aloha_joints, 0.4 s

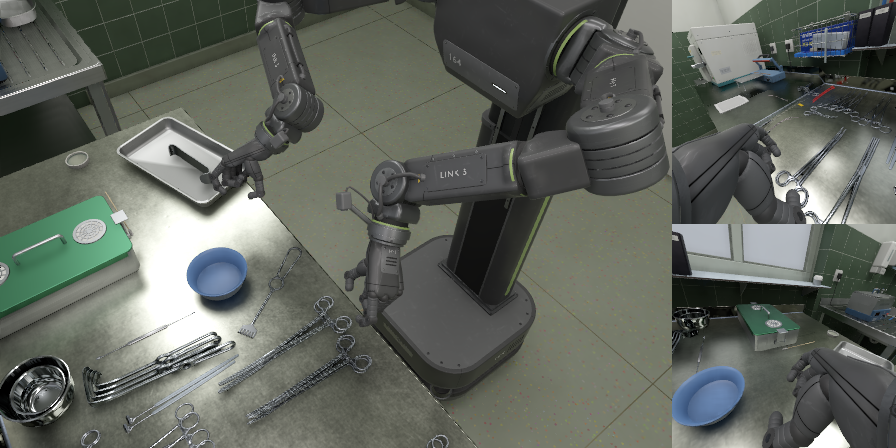R joints 83 34 -98 102 34 -78 139, 612 -104 98, 39 35 -85, 66 -75 0, 26, tips 13 13 91, 13 66 91, 5 37 61, -9 34 55, -18 33 49. L joints 111 34 -133 109 52 -73 165, 583 208 104, 45 -19 -87, -37 -93 1, 29, tips 13 -11 91, 13 -68 92, 5 -37 62, -9 -34 56, -18 -33 50. Torso joints 775. Camera 868 561 823, -38 -53 -76, -81 59 0
[1.944, 0.600, -2.325, 1.900, 0.900, -1.274, 2.884, 0.36, 0.013, -0.011, 0.091, 0.013, -0.068, 0.092, 0.005, -0.037, 0.062, -0.009, -0.034, 0.056, -0.018, -0.033, 0.050, 1.451, 0.586, -1.707, 1.775, 0.590, -1.362, 2.423, 0.32, 0.013, 0.013, 0.091, 0.013, 0.066, 0.091, 0.005, 0.037, 0.061, -0.009, 0.034, 0.055, -0.018, 0.033, 0.049, 0.775]

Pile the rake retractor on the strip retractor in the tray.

[1.935, 1.147, -2.204, 2.095, 0.637, -1.184, 2.543, 0.36, 0.013, -0.010, 0.091, 0.013, -0.068, 0.091, 0.005, -0.036, 0.062, -0.009, -0.034, 0.055, -0.018, -0.033, 0.049, 1.569, 0.188, -1.927, 1.515, 0.759, -1.421, 2.722, 0.34, 0.013, 0.012, 0.091, 0.013, 0.067, 0.091, 0.005, 0.037, 0.062, -0.009, 0.034, 0.056, -0.018, 0.033, 0.050, 0.776]
